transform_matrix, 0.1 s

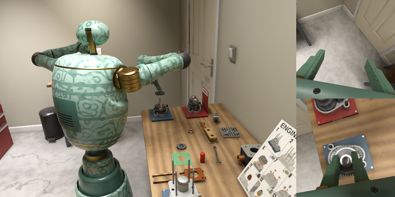R 456 -147 186, 27 -35 -90, -79 -61 0, 23. L 483 413 306, 70 -2 -72, -4 -100 -1, 79. Base. Camera -711 -938 691, 74 56 -37, 59 -81 -6
right matrix: 0.552 -0.790 0.268 0.456 -0.710 -0.613 -0.346 -0.147 0.438 0.001 -0.899 0.186; gripper: 0.023
left matrix: 0.715 -0.041 0.698 0.483 -0.034 -0.999 -0.025 0.413 0.698 -0.006 -0.716 0.306; gripper: 0.079
base: 0.000 0.000 0.000

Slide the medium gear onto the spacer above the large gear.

right matrix: 0.610 -0.730 0.309 0.477 -0.656 -0.684 -0.320 -0.131 0.444 -0.008 -0.896 0.173; gripper: 0.000
left matrix: 0.715 -0.042 0.698 0.483 -0.034 -0.999 -0.026 0.413 0.699 -0.005 -0.715 0.306
